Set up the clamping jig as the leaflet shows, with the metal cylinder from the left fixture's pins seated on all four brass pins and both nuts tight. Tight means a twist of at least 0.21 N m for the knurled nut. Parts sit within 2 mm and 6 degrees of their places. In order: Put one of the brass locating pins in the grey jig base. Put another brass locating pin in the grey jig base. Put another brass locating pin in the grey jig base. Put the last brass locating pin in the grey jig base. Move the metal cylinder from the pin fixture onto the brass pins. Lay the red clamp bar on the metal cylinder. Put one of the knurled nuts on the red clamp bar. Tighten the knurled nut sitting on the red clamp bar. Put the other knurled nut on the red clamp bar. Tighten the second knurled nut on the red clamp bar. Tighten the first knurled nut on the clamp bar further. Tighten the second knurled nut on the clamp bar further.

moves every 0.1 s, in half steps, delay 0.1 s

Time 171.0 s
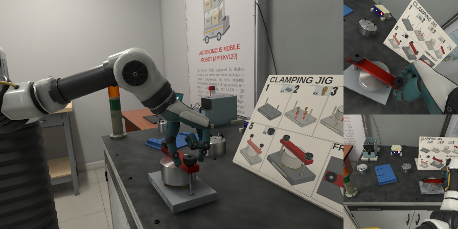C511 R505550367500600500591500542024t515520624i515574626m506544574r490540566l479539559e405514371

R495496503500452498500
R495496503500468500500
R493496505498482500500
R493496505498492500500
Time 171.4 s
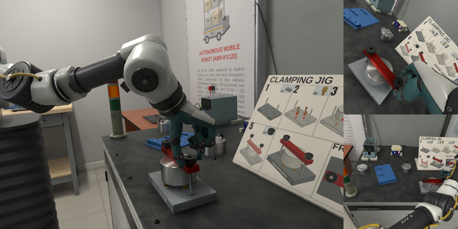C511 R506550367500600501575499566024t515520624i515574626m506544574r490540566l479539559e416506382

hold
hold
hold
hold
R491494504
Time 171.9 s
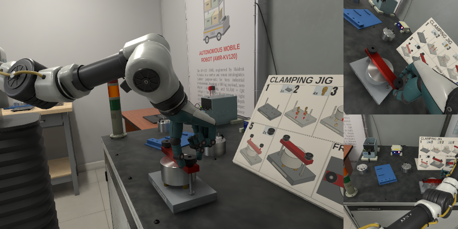C511 R506550367500600500573499568024t515520624i515574626m506544574r490540566l479539559e418505384

Rt500504500i500494499
hold
R491494502500500500500t500504500i500495500
Rt500504500i500497500
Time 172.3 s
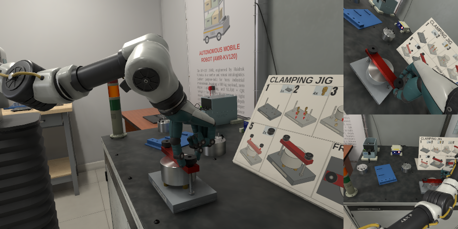C511 R505550367500600500573500568018t516523624i515569625m506544574r490540566l479539559e417506383

Ri500499500
R493496503t500504500i500501500
Rt500505499i501494499
Rt501517495i503480494m500500498r500500498l500500498
Rt502527490i504470489m500500497r500500497
Rt503528489i505470488m500500497r500500497l501500497
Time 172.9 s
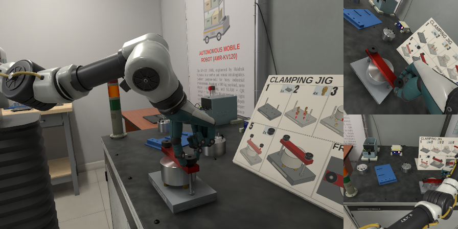C511 R505550367500600500573500568013t515527624i516567625m507544573r490540565l479539559e417505383

Rt503529489i506470488m500500497r500500497
Rt503526491i505473490m500500497r500500497l501501498
Rt502518495i504481494m500500497r500500497l500500498
Rt501514496i502485496m500500497r500500497l500500498
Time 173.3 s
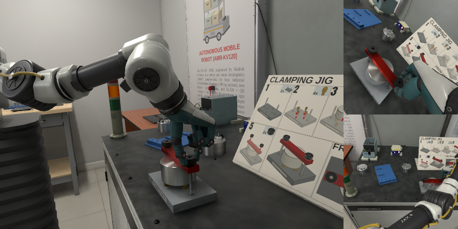C511 R505550367500600500573500568012t515528624i515566625m507544569r490540561l479540556e417505383

Rt502518495i503481494m500500497l500500498
Rt502522493i503478492m500500497r500501497l500501498
Rt502515496i503484496m500500497l500501498
R493496503500502500500
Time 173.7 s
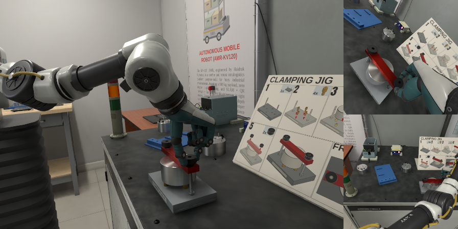C511 R505550367500600500573500568013t515527624i515566625m507544565r490540558l479540553e417506383

R491496502500512500500m500501498r500501499l500501499
R491496502500524500500t502517495i503482494
R489496502500536500500i502483494r499501499
R491496502500544500500t504520494i503479493r499501499
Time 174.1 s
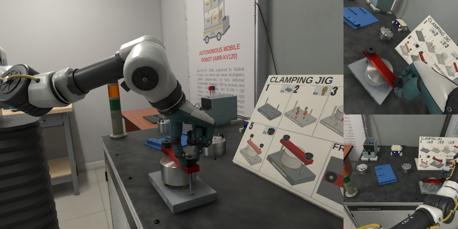C511 R505550367500600500580500560013t514527624i516566625m507545563r490542556l478542551e411511377

R491496502500548500500t505524492i503476491
R494494501500550500500t506527490i504473489r500501500
R494494501500550500500t507530488i505470487
R494494501500550498500t507532487i506467485
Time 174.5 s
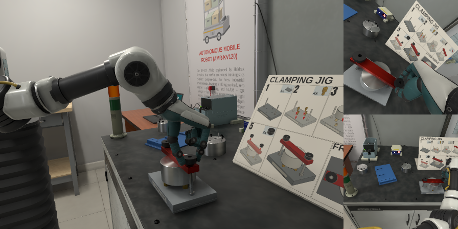C511 R505550367500600500593500536013t513528624i515566625m507545563r490542556l478542551e405514371

R494494501500550498500
R494494501500550500500
R494494501500550500500t509531487
R494494501500548500500
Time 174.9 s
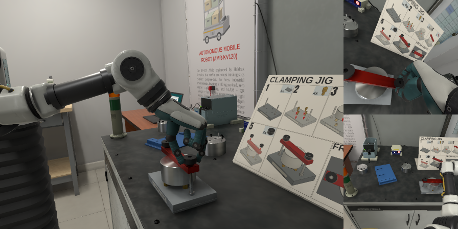C511 R505550367500600500600500503012t512529623i517566625m507545563r490543556l478542551e401516368

R493494503500550500500
R493494503500550502500
R493494503498550502500
R493494503498550500500
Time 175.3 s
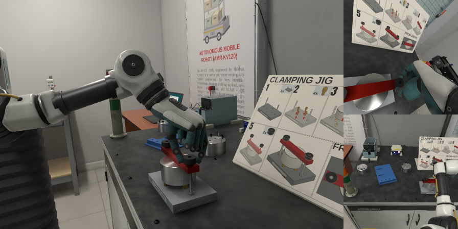C511 R505550367500600501595500470012t513529623i517567625m507545563r490543556l478542551e402521372

R493494503500550500500t510531487
R494494501500550500500
R493494503500550502500
R495494503500550502500
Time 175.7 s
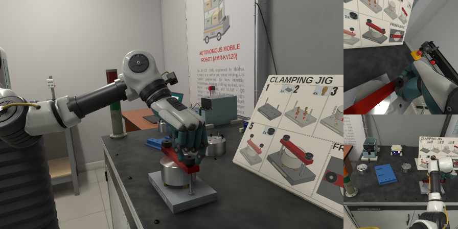C511 R505550367501600500581500441012t514529624i517566625m507545563r490543556l478542551e406526381

R495494503500550502500
R495494503500548500500
R495494503498538500500
R495494503500528500500
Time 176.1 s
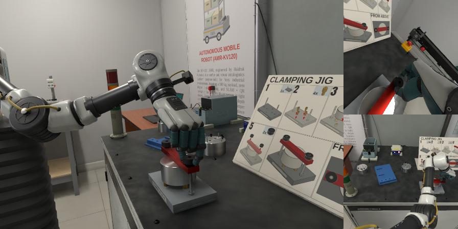C511 R505550367500600500558500418012t515529624i517566625m507545563r490543556l478542551e412527392

R493494503500520502500
R493494503500518502500t510531487i504466485
R493494503500518502500
R495494503500518500500
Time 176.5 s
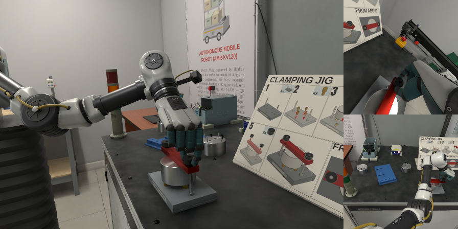C511 R505550367500600500544500410012t515529624i517566625m507545563r490543556l478542551e415526397

R495494503500516500500
R495494503500516500500i506468486
R495494503500518500500
R495494503500518500500
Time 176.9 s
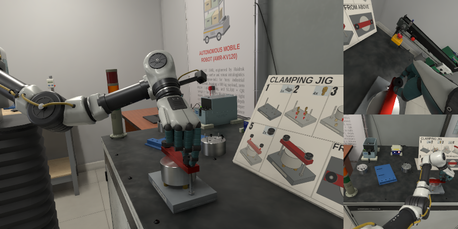C511 R504550367500600500534500406012t518529624i515566625m507545563r490543556l478542551e418524401

R495494503500518500500
R495494503500518500500
R495494503500518500500
R495494503500518500500t506531487
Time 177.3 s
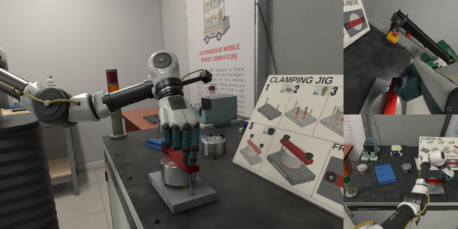C511 R504550367501600500524500403012t518529624i515566625m507545563r490543556l478542551e420522404

R496496501500498500500
hold
hold
hold
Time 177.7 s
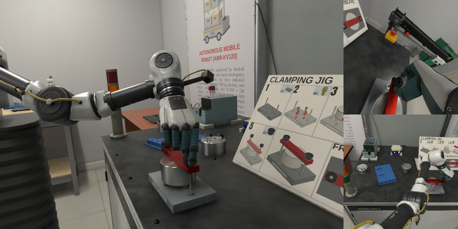C511 R504550367501600500522500402012t518529624i515566625m507545563r490543556l478542551e420522404

hold
R496496501500502500500
R498494502500510500500t504531487i506467485
R500494502500520500500
R500494502500526500500
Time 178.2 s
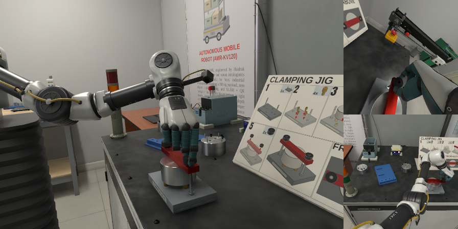C511 R504550367500600500520500402012t517529624i515566625m507545563r490543556l478542551e421521405

R498494502500524500500
R496494501500516498500
Rt509532487
hold
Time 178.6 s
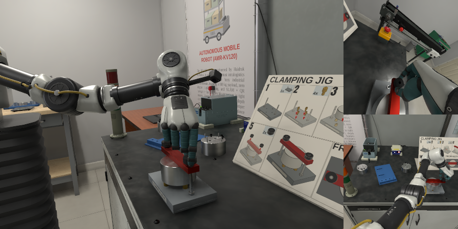C511 R505550367500600500506500400012t513529624i516566625m507545563r490543556l478542551e424515409

hold
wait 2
R494492501
Rt511532486
hold
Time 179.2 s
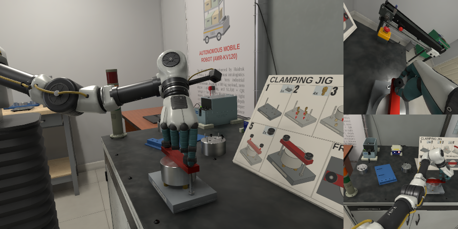C511 R505550367501600500505500400012t514529624i516566625m507545563r490543556l478542551e424516409

hold
Rt505517495i502483495
Rt499500500i500499500
Rt500498500i500502500
Rt501496500i500504500
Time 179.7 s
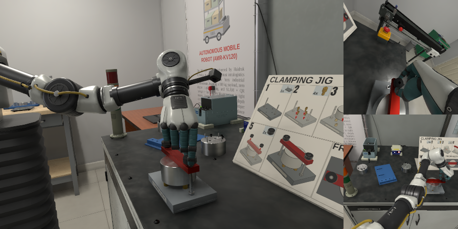C511 R505549367501600500505500400014t513527624i516567626m507545563r490543556l478542551e424516409

Rt501493500i500507500m500499503r500499502l500499501
Rt501493500i500506500m500499507r500498504l500499503
Rt501496500i500502500m500498507r500499503l500499503
Rt501499500m499500506r500499506l501499506
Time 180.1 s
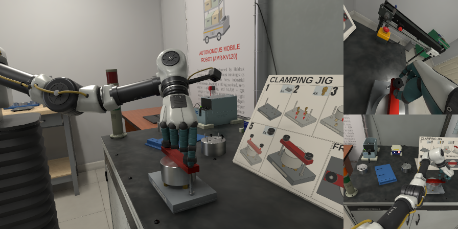C511 R505549367501600500505500400024t514520624i516574626m507544568r490541559l478541553e424516409

Ri499499500m499500505
Rr500499505l501499504
R496496499500486500500m500500502r500500502
R496496499500460500500r500500502
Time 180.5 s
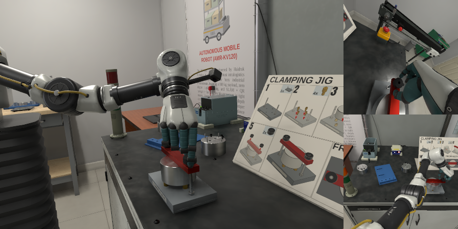C511 R505549367501600500505500400024t515520624i515573626m506543573r490540565l479539559e424516409

R496496497498438500500r500500501
R494496497498422500500
R496496499500408500500
R496494501500394500500
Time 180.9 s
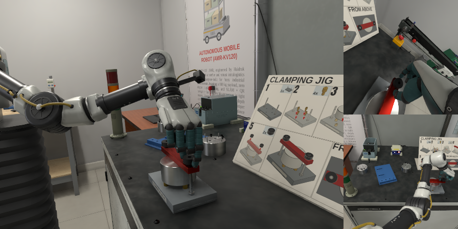C511 R505550367501600500554499416024t515520624i515573626m506543574r490540566l479539559e413526394

R498494502500388500500
R498494502500394500500
R498494502502414500500
R498494502502440498500
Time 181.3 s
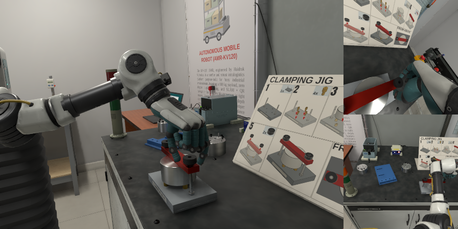C511 R504550367500600499594500465024t515520624i515573626m506543574r490540566l479539559e404523377

R500494502502466498500
R500496500500482498500
hold
R496496499500498500500
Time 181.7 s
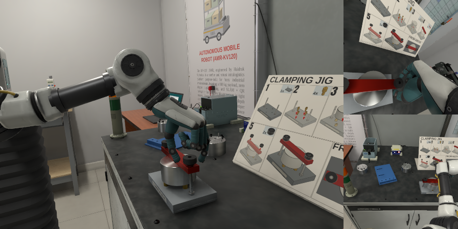C511 R505549367501600499599499487024t515520624i515573626m506543574r490540566l479539559e401518370

hold
hold
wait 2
R498498502
hold
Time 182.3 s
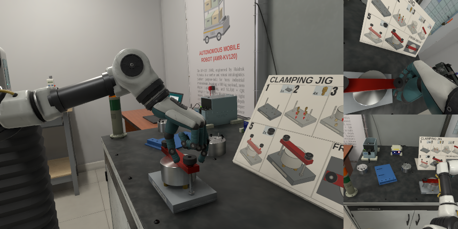C511 R505549367501600500599499487024t515520624i515573626m506543574r490540566l479539559e401518369

hold
R498496502
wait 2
R498496502502498500500
R500498502t500504501i500494500
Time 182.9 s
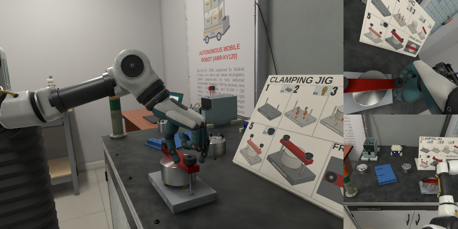C511 R505550367500600500599500487024t515520624i515573626m506543574r490540566l479539559e401518370

hold
Rt500505500i500494500
R496496501t500506500i500494500
Rt500506500i500494500
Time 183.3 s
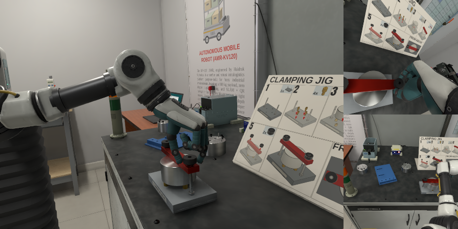C511 R505550367500600501599500488017t515524625i515568626m506543574r490540566l479539559e401518370

Rt500505499i501493498
Rt501518494i503480493m500500498r500500498l500500498
Rt503530488i506469486m500500497r500500497
Rt504534486i507466484m500500497r500500497l501500497
Ri507466484m500500497r500500497
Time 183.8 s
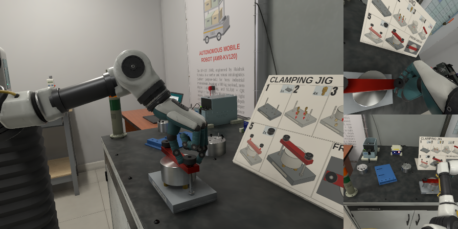C511 R505550367500600500599500488012t515527624i515565625m506543572r490540564l479539558e401518370

Rt503530489i506469487m500500497r500500497l501501498
Rt504533486i507466484m500500497r500500497l500500498
Rm500500497r500500497l500500498
Rm500500497l500500498
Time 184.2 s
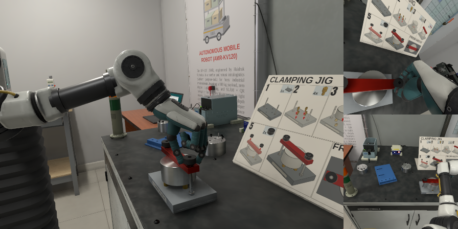C511 R505550367500600500599500488012t515528624i515565625m506544568r490540561l479540555e401518370

R497494504500506500500m500500497r500501497l500501498
R497494506500516500500
R495494505500526500500m500501498l500501499
R495494505500530500500
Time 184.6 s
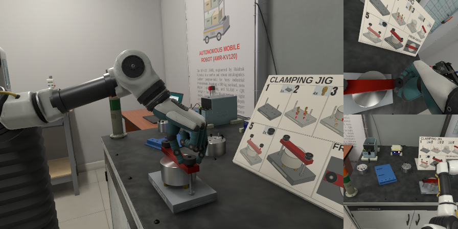C511 R505550367500600500598500481012t513528624i515565625m506544564r490541557l479540552e402520372

R495494503500530500500r500501499l500501499
R495494503500530500500
R495494503500526500500t510532487i507466485m500501499r499501499l500501499
R496494501500520500500
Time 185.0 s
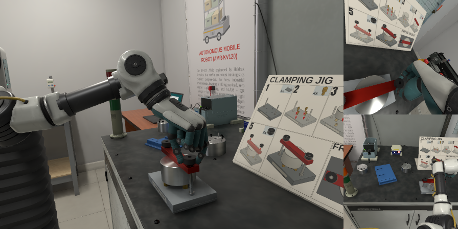C511 R505550367500600501593500465012t509528623i515565625m506545563r490542557l478541551e403522375

R494494501500514500500t513532487r500502499
R494494501500512500500
R494494501500510502500
R494494501500510502500
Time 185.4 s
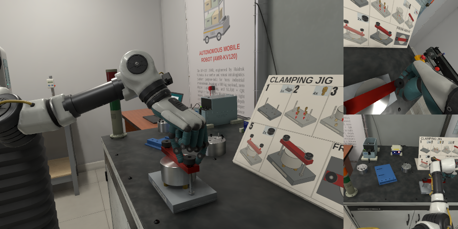C511 R505550368501600501589500455012t510528624i515565625m506545562r490543556l478542551e404524377

R496496501500500500500t513533487
R496496501500496498500
hold
hold
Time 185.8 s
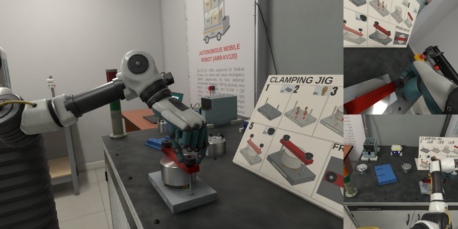C511 R505550368501600501589500454012t511528624i515565625m506545562r490543555l478542551e404524378

hold
hold
R494494499500506500500t513534486i507467485
R493494497500510500500
R492494499500514500500
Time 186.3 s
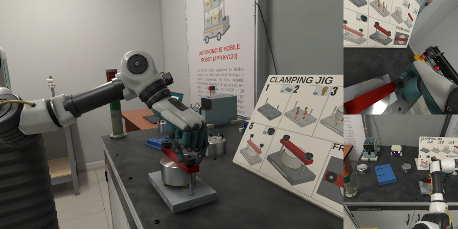C511 R505550367501600501589500454012t512528624i515565625m506545562r490543555l478542551e404524378

R494494499500516500500
R494494501500516500500
R494494501500516500500
R494494501500516502500
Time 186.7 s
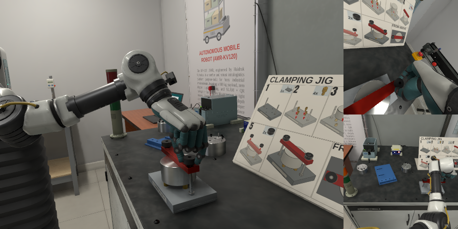C511 R505550367501600501584500446012t514528624i515565625m506545562r490543555l478542551e405525379

R494494501500518502500
R494494501500520500500
R494494501500520500500
R494494501500518500500
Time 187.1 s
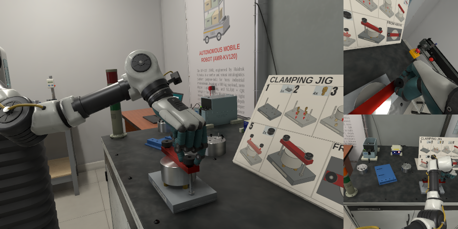C511 R505550367501600501578500438012t514528624i515565625m506545562r490543555l478542551e407526383

R494494501500514500500
R494494501500510500500
R494494501500508500500
R496496501500498500500
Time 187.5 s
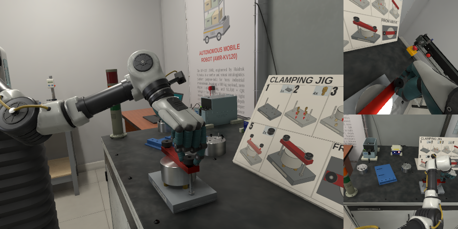C511 R505550367501600501573500431012t514528624i515565625m506545562r490543555l478542551e408526385

hold
hold
hold
hold
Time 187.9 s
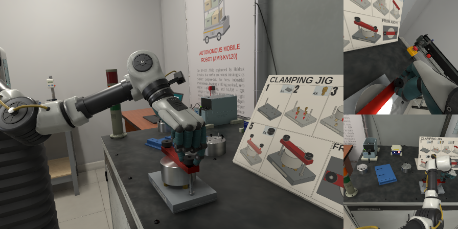C511 R505550367501600501574500432012t514528624i515565625m506545562r490543555l478542551e408526385

R496494501500504500500
R494494501500508500500
R494494501500512500500
R494494501500514500500
R494494501500516500500t512534485
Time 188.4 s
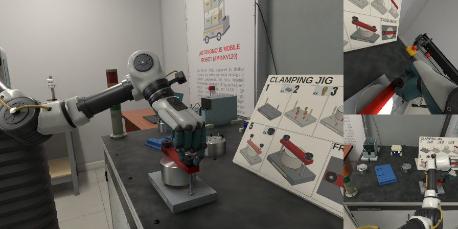C511 R505550367501600501571500430012t514528624i515565625m506545562r490543555l478542551e409526386

R496494501500498500500
hold
hold
hold
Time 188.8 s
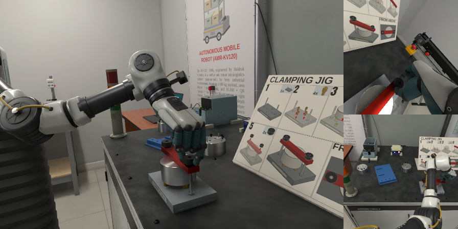C511 R505550367501600501571500430013t515528624i515565625m506545562r490543555l478542551e409526386

hold
Rt507524491i504476491
Rt502507498i501493498
Rt500499500i500501500
Rt501497500i500503500
Rt501495500i500505500m500500501
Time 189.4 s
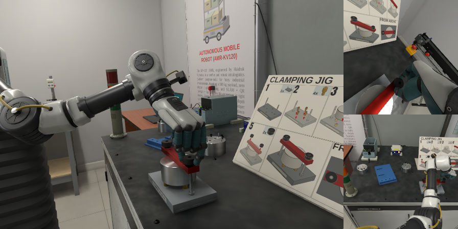C511 R505550367501600501571500430015t514526624i515567626m506545562r490543555l478542551e409526386

Rt501492500i500507500m500499505r500499502l500499501
Rt500495500i500505500m500498507r500498506l501498505
Ri500502500m500498508r500498504l500498504
Rt499501500m500500506r500498506l501499506
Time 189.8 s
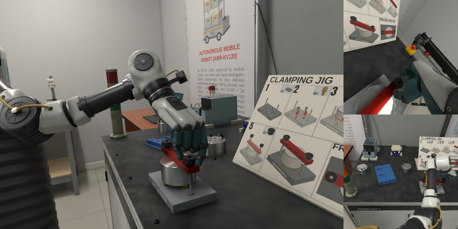C511 R505549367501600501571500429024t516520624i515574626m506544567r490542558l478541552e409526387

Rm500500504r500499505
Rr500499505l501499504
Rr500500502l500500502
Rm500500501r500500501l500500501
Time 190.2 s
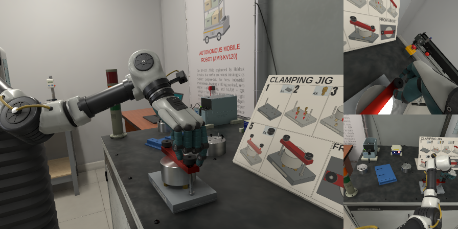C511 R505549367501600501571500429023t515520624i515574626m506543573r490540565l479539559e409526387

Rt500499500
R496490501
R496478501i500501500
R493460503t500498500i500502500
R489446504t500499500i500501500
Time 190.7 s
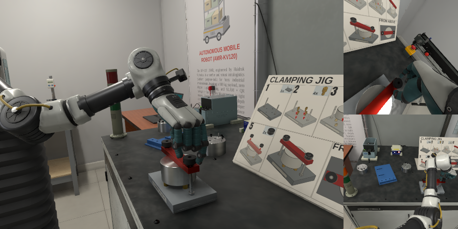C511 R505547367501600501571500429024t515520624i515575626m506543574r490540566l479539560e409526386

R480432508t500495500i500504500
R469424513t500499500i500501500
R460420517t500493500i500506500
R456424520t500499500i500501500
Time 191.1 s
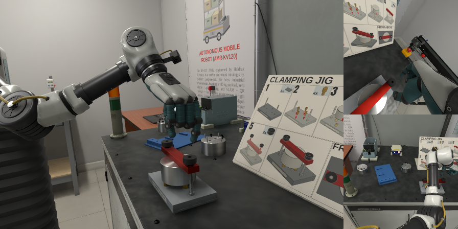C511 R501535369501600501571500429029t515517624i515577626m506543574r490540566l479539560e410523384

R460432519t500494500i500506500
R466444516
R478464510
hold
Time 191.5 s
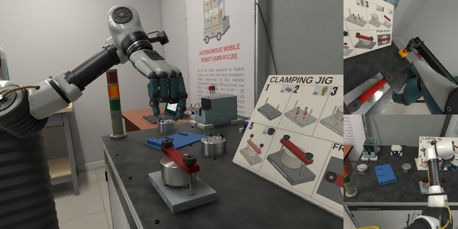C511 R494523372501600501570500429038t514511624i515583626m506543574r490540566l479539560e409519379

hold
R498496502
hold
R497498506t501501500i500499500
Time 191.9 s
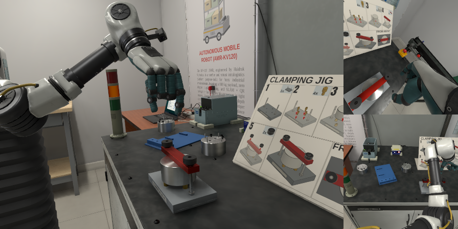C511 R494522373501600501571500429039t514510624i515584626m506543574r490540566l479539560e409518379

R495508515500498500500
R494520529500496500500t500502500i500501500
R493534546500492500500t500510500i500493500m500500499r500500499l500500499
R493546560498490500500t500505500i500496500m500501500r499500500l501500500
